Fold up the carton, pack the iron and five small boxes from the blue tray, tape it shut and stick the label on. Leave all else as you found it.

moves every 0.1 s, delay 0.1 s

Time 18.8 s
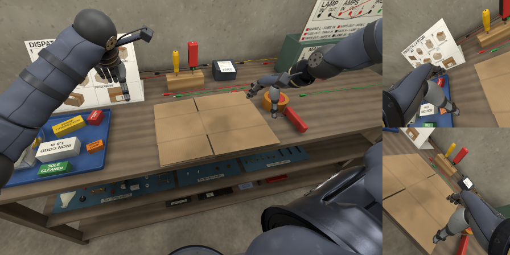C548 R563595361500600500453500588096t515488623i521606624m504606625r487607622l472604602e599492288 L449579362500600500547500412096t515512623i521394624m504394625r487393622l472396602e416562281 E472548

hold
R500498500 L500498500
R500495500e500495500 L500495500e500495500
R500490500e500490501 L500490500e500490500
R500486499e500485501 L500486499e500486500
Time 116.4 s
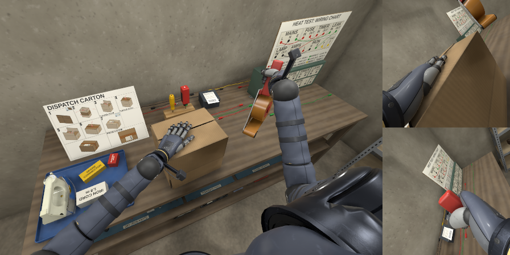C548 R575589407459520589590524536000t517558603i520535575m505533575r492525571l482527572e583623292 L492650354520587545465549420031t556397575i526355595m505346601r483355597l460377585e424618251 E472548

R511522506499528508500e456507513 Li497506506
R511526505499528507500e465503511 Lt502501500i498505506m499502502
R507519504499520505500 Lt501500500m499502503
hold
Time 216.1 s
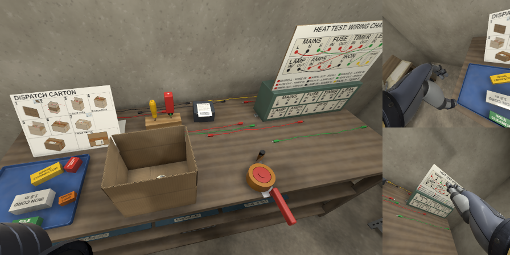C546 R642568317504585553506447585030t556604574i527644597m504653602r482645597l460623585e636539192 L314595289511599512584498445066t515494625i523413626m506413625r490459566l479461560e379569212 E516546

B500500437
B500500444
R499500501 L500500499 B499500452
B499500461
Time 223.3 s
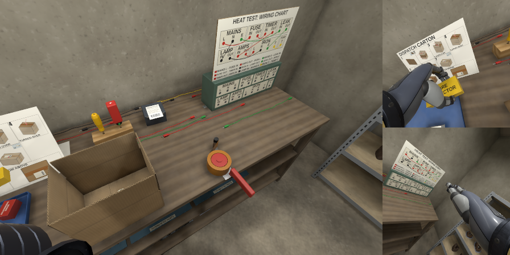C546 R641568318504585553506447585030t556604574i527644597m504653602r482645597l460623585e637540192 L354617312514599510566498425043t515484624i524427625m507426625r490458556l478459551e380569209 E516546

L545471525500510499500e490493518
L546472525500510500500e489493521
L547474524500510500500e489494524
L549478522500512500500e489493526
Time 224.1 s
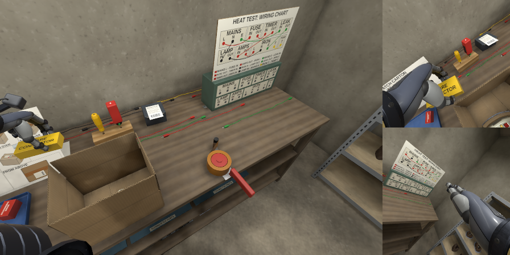C546 R642569318504585553506447585030t556604574i527644597m504653602r482645597l460623585e637540192 L397598332517599504535498407043t516484624i524427625m507427625r490458556l478459551e371563230 E516546

L557496515500516500500e494495539
L557496515500516499500e497496544
L556496515500516500500
L554493509500513500500
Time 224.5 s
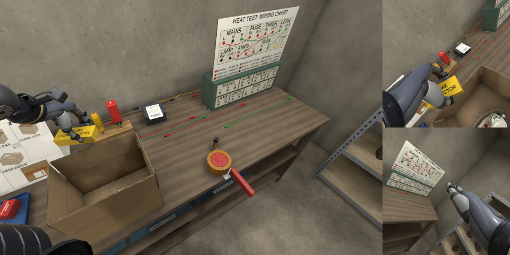C546 R641568318504585553506447585030t556604574i527644597m504653602r482645597l460623585e637540192 L423596339517599499511497401043t517485625i524427625m506427625r490457556l478459551e369560248 E516546

L550486500500509499500
L536485496
L516492497501501500500
hold
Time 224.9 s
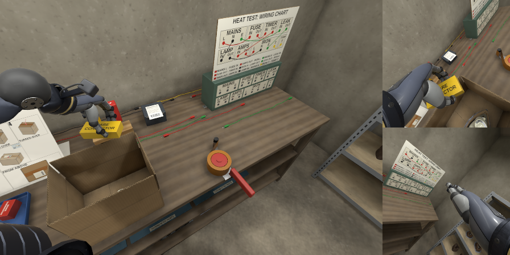C546 R641568318504585553506447585030t556604574i527644597m504653602r482645597l460623585e636540192 L441591339517599498500498400043t517485625i524427625m506427625r490457556l478459551e370556265 E516546

Lt500478496m500510497
hold
hold
hold
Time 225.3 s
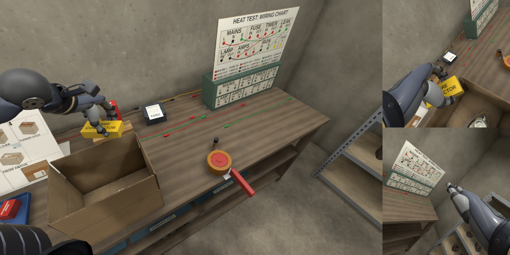C546 R642568318504585553506447585030t556604574i527644597m504653602r482645597l460623585e637540192 L441591339517599498500498400043t516485624i524427625m507427625r490457556l478459551e370556265 E516546

L501499500
hold
L500500500
hold
hold
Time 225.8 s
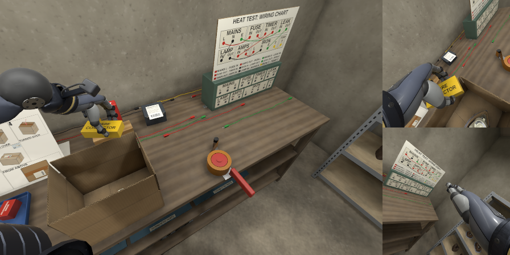C546 R641568318504585553506447585030t556604574i527644597m504653602r482645597l460623585e637540192 L442591339517599498500498400043t516485624i524427625m507427625r490457556l478459551e370556266 E516546

R500500500 L500499499 B499500498
B490500488
B477501473
L500498496 B468501463
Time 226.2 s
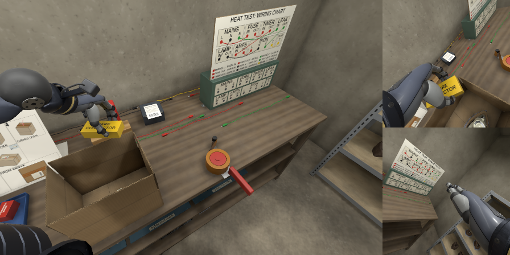C546 R641569317504585552506448585030t556604574i527644597m504653602r482645597l460623585e637540193 L441592338517599498500497400043t516485624i524427625m507427625r490457556l478459551e370555263 E516546

R500496491 B470501466
L499498496500500500500 B482500480
R499501505
hold
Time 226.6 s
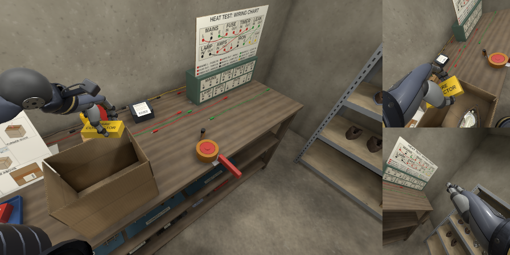C545 R642567318504584554506446584030t556604574i527644597m504653602r482645597l460623585e637540196 L442590340517599499500499400043t516485624i524427625m507427625r490457556l478459551e370556269 E516546

hold
hold
hold
hold
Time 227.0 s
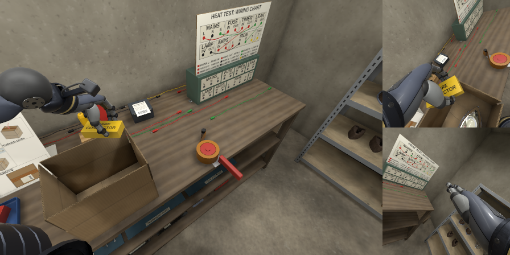C546 R641568318504585552506447585030t556604574i527644597m504653602r482645597l460623585e637540192 L442591339517598497500497400043t516485624i524427625m507427625r490457556l478459551e370556265 E516546

hold
hold
E504501
E523502
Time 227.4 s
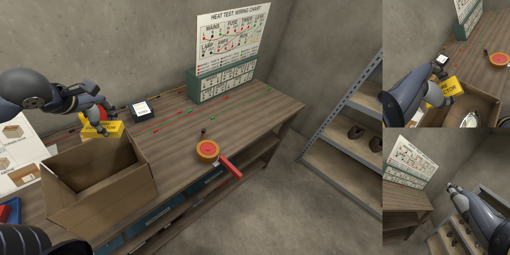C546 R641568318504585553506447585030t556604574i527644597m504653602r482645597l460623585e637540191 L442591339517598497500497400043t516485624i524427625m507427625r490457556l478459551e370556265 E516546

E554504
E587506
E610507
E616508
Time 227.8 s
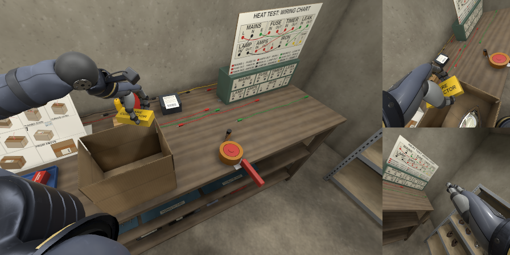C547 R659568281517585550527447581030t556604574i527644597m504653602r482645597l460623585e623539161 L471591352516598494475498403043t516485624i524427625m507427625r490457556l478459551e384555298 E531547

E604507
E576505
hold
hold
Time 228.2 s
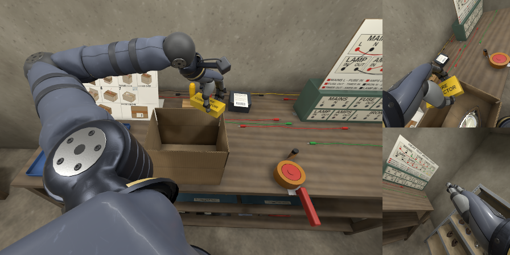C548 R667567212536585539558447562030t556604574i527644597m504653602r482645597l460623585e585539117 L525590354512598487437498422043t516485624i524427625m507427625r490457556l478459551e423555342 E555548

hold
hold
hold
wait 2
L500518501499500498500
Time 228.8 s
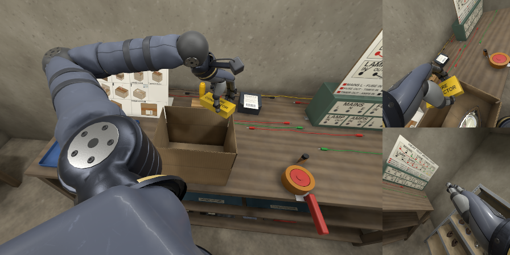C548 R666567206537585537560447560030t556604574i527644597m504653602r482645597l460623585e580539115 L530590353511598487434498425043t516485624i524427625m507427625r490457556l478459551e428555345 E557548

L501537503498501497500
L501545503498501497500
L500548502
L500550500
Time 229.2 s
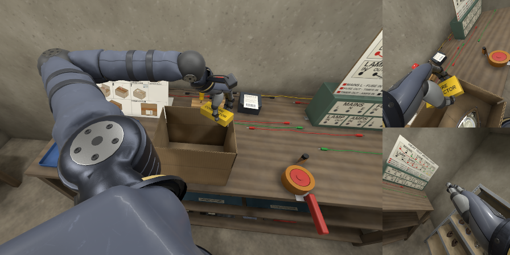C548 R666567206537585537560447560030t556604574i527644597m504653602r482645597l460623585e580539115 L530603354514598484434498425043t516485624i524427625m507427625r490457556l478459551e426555343 E557548

L500550500
L500550500
L500550500
L500550499
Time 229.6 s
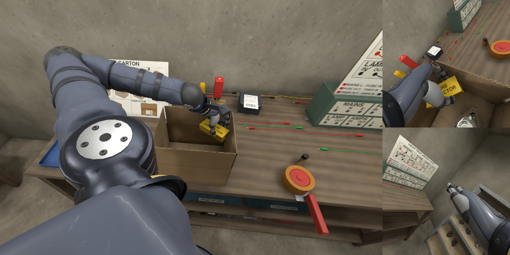C548 R666567206537585537560447560030t556604574i527644597m504653602r482645597l460623585e580539115 L530628354515598484434498425043t516485624i524427625m507427625r490457556l478459551e431555347 E557548

L500550499
L499550500
L500547500
L500536500e524509511
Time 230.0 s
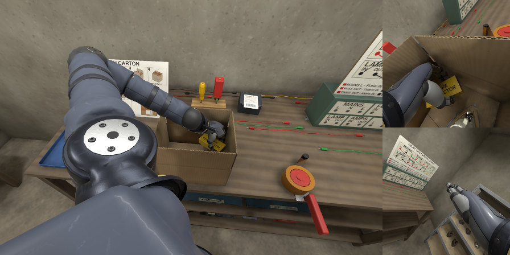C548 R666567206537585537560447560030t556604574i527644597m504653602r482645597l460623585e580539114 L530648354515598484434498425043t516485624i524427625m507427625r490457556l478459551e439557352 E557548

L500525500e518507507
L500517500e513505505
L499514499500500500500
L500507501
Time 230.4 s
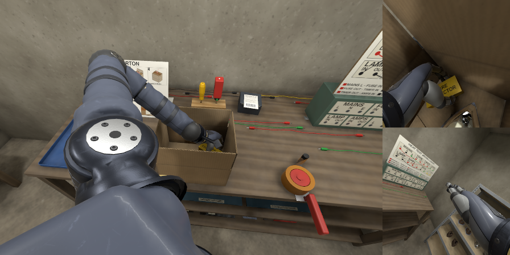C548 R666567206537585537560447560030t556604574i527644597m504653602r482645597l460623585e580539114 L530661354515598484434498425043t516485624i524427625m507427625r490457556l478459551e447561356 E557548

hold
L500500500
hold
Lt501484498i499508499m499508498
Lt500494499i500503499m500503499
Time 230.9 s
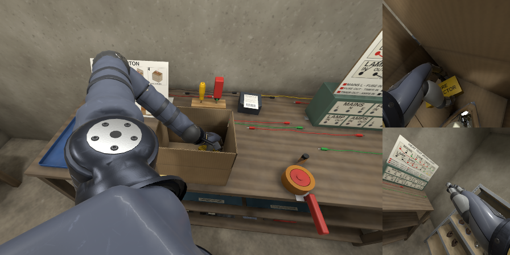C548 R666567206537585537560447560030t556604574i527644597m504653602r482645597l460623585e580539115 L530663354515598484434498425043t515485625i523427626m506427625r490457556l478459551e449561356 E557548

Lt500501500i500499500m500499500
Lt500502500i500498500m500498500
Lt500503500i500496500m500497500
Lt500504500i500496500m500496500
Lt500505500i500491500m500492500r500502504l500500503
Lt500502500i500493500r500501504l500501503
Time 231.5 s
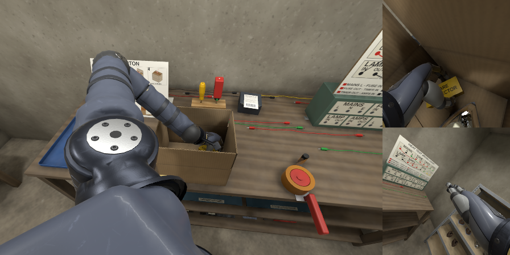C548 R666567206537585537560447560030t556604574i527644597m504653602r482645597l460623585e580539115 L530663354515598484434498425050t515489625i524423625m506423625r490457556l478459551e449561356 E557548

Lr500502507l501502506
hold
Lr500500504l500500503
Lr500500502l500500502
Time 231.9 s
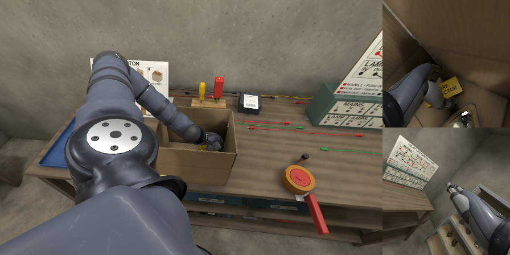C548 R666567206537585537560447560030t556604574i527644597m504653602r482645597l460623585e580539115 L530663354515598484434498425059t515491624i524416625m506417625r490460562l479461557e449561356 E557548

Lr500500502l500500502
Lr500500502
L500498500
L500487500r500500501
L500474500
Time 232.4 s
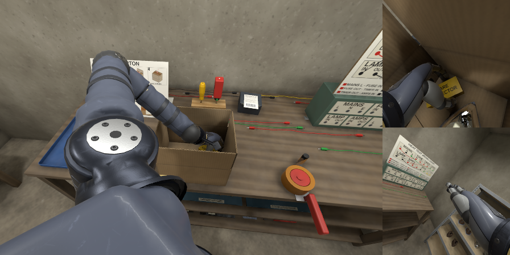C548 R666567206537585537560447560030t556604574i527644597m504653602r482645597l460623585e580539115 L530663354515598484434498425059t515491624i524416625m506416625r490459566l478461559e449561356 E557548

L500463500
L499454500
L499450499
L500449499
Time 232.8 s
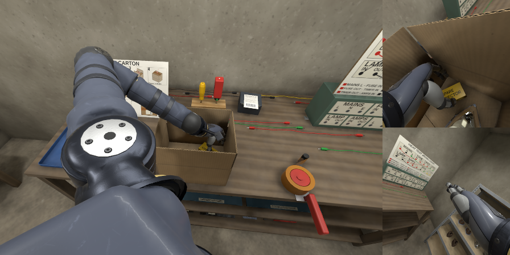C548 R666567206537585537560447560030t556604574i527644597m504653602r482645597l460623585e580539115 L530647354515598484434498425059t515491624i524416625m506416625r490460566l478461559e439557352 E557548

L500449500
L500449500
L500449500
L500448500
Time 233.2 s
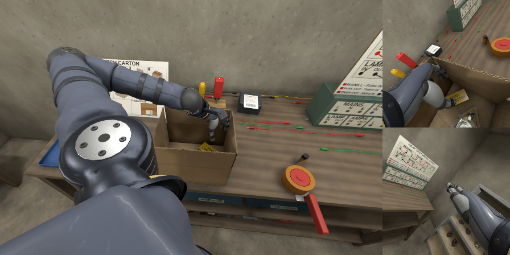C548 R666567206537585537560447560030t556604574i527644597m504653602r482645597l460623585e580539115 L530622354515598485434498425059t515491625i524416625m506416625r490460566l478461559e427554344 E557548

L500448500
L501452500e499502498
L500471500e500505499
Le499502500
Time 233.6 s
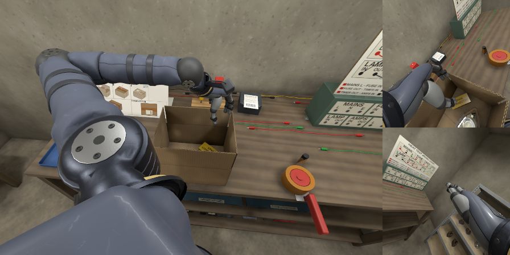C548 R666567206537585537560447560030t556604574i527644597m504653602r482645597l460623585e580539115 L530602354515598484434498425059t515491625i524416625m506416625r490460566l478461559e425555343 E557548

hold
hold
L486498515500498502500t500504500i500496500m500495500
L470495530499495503500t500509500i500491500m500490500
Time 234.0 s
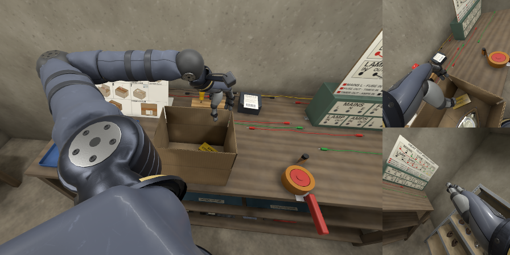C548 R666567206537585537560447560030t556604574i527644597m504653602r482645597l460623585e580539114 L530600354515598484433498425059t515491625i524416625m506416625r490460566l478461559e425555343 E557548

L464494535499494503500
L463495535499495504500e486504485
L464495535500495504500i500498500e489505487
L466495535500495504500e490504489
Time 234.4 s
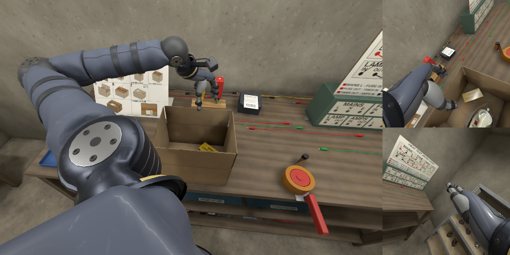C548 R666567206537585537560447560030t556604574i527644597m504653602r482645597l460623585e580539115 L515597368511598484439494421077t515499625i524408626m506407625r490460566l478461559e418557335 E557548

L466495535499495505500e493501493
L465495535499495505500e495500495
L464495535500494504500e498501497
L465494535500494504500e498500498
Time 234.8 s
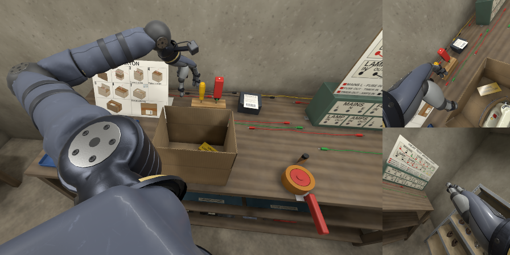C548 R666567206537585537560447560030t556604574i527644597m504653602r482645597l460623585e580539115 L499595384506598483446489416078t515500624i524407626m506407625r490460566l478461559e414557332 E557548

L465495534500495504500e501500501
L468496532500495504500
L481497519
L494499506
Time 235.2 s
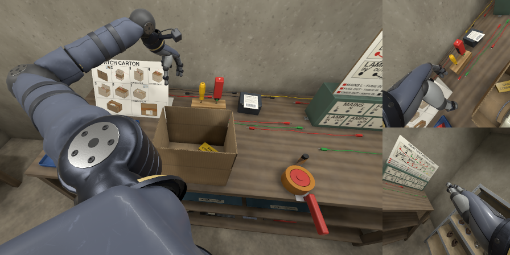C548 R666567206537585537560447560030t556604574i527644597m504653602r482645597l460623585e580539115 L484593399502599483454486412078t515500624i524407626m506407625r490460566l478461559e414558332 E557548

L500499500500500501500
hold
hold
B499500501
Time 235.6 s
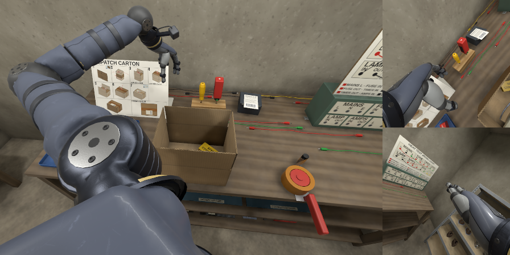C548 R666567206537585537560447560030t556604574i527644597m504653602r482645597l460623585e580539115 L482593401501599483455485412078t515500624i524407626m506407625r490460566l478461559e415557332 E557548

B496500509
B491500523
R498499500 L497500499 B485499538
R497498501 L495500499 B479499549
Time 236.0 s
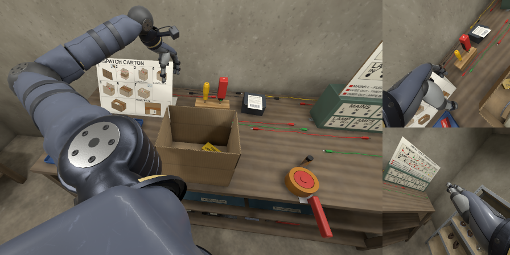C548 R666568206537585537560447560030t556604574i527644597m504653602r482645597l460623585e579539114 L482593401501599483455485412078t515500624i524407626m506407625r490460566l478461559e414557332 E557548

B475499556
B472499561
R500500499 L499499499 B472499565
L500499499 B474499564
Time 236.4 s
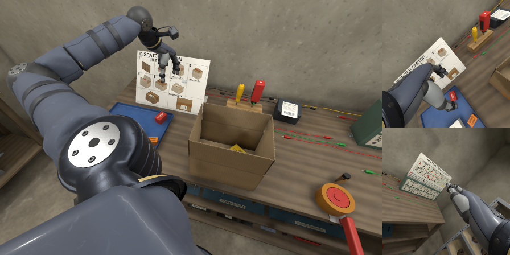C548 R666567206537585537560447560030t556604574i527644597m504653602r482645597l460623585e581539114 L482593400501599483455485412078t515500624i524407626m506407625r490460566l478461559e415557332 E557548

B477499557
B480499547
L502500500 B486500534
R501501499 L503500500 B493500519
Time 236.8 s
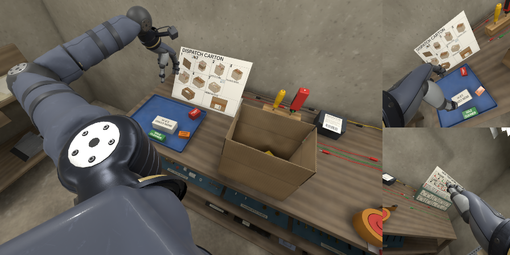C548 R666567207538585537560447560030t556604574i527644597m504653602r482645597l460623585e581539115 L482593401501599483455485412078t515500624i524407626m506407625r490460566l478461559e415557332 E557548

R503501498
R504502499 L505500501
hold
L499500500
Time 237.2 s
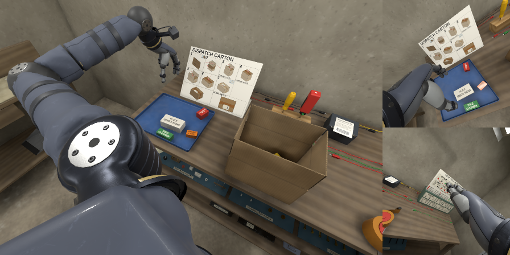C548 R666567206537585537560447560030t556604574i527644597m504653602r482645597l460623585e580539115 L482593401501599483455485412078t515500624i524407626m506407625r490460566l478461559e414557332 E557548

hold
hold
R500500500
hold
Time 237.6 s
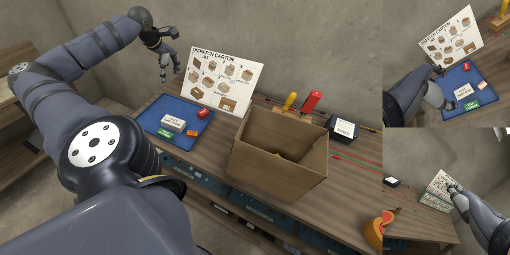C548 R666567206538585537560447560030t556604574i527644597m504653602r482645597l460623585e581539115 L482593401501599483455485412078t515500624i524407626m506407625r490460566l478461559e415557332 E557548

hold
hold
L501525500
L502551501
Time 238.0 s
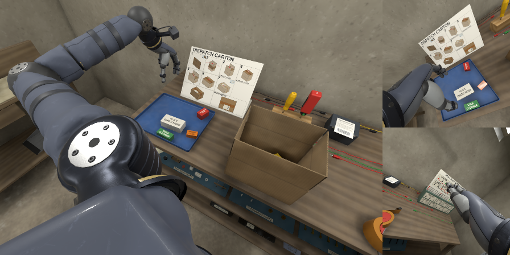C548 R666567206537585537560447560030t556604574i527644597m504653602r482645597l460623585e580539115 L482594401501599483455486412078t515500624i524407626m506407625r490460566l478461559e414557332 E557548

L503560501
L503560501e502501502
L503560500e505504505
L503559500
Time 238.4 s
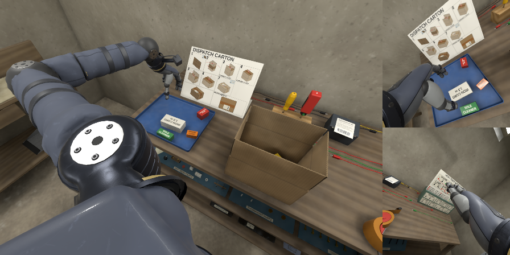C548 R666567206537585537560447560030t556604574i527644597m504653602r482645597l460623585e580539114 L484617401501598483455485412078t515500624i524407626m506407625r490460566l478461559e415557332 E557548

L503559500
L502556500
L501534500501501500500
L500511500
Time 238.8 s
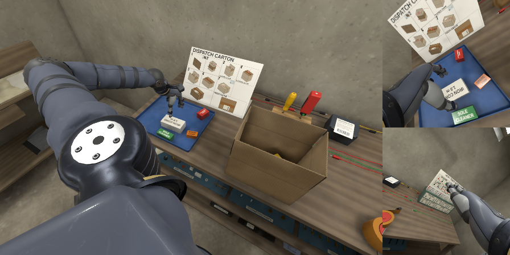C548 R666568206537585537560447560030t556604574i527644597m504653602r482645597l460623585e580539115 L485643401501598482455485412078t515500624i524407626m506407625r490460566l478461559e421557339 E557548

hold
hold
hold
L499515501500499500500
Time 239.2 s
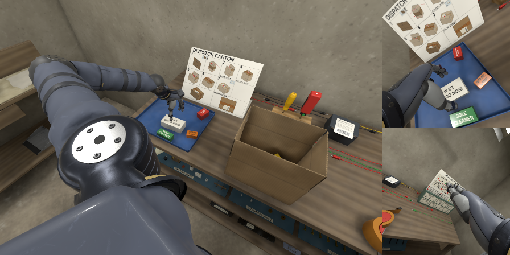C548 R666568206537585537560447560030t556604574i527644597m504653602r482645597l460623585e580539115 L485646401501599483454486412078t515500624i524407626m506407625r490460566l478461559e422557340 E557548

L498528501500498500500
L499530500
L499527500
L499525500
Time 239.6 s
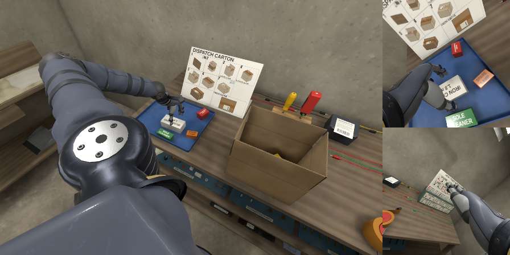C548 R666568206537585537560447560030t556604574i527644597m504653602r482645597l460623585e580539114 L484655401501599483456485412078t515500624i524407626m506407625r490460566l478461559e426556344 E557548

L500523499
L500514499
L500504500
hold
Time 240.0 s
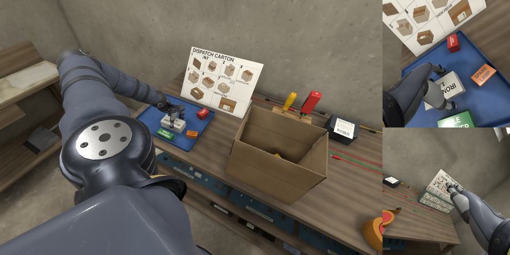C548 R666568206537585537560447560030t556604574i527644597m504653602r482645597l460623585e580539114 L484665401501599483456485412078t515500624i524407626m506407625r490460566l478461559e433557348 E557548

hold
hold
Lt500496500i500503500m500504500
Lt500495500i500504500m500505500
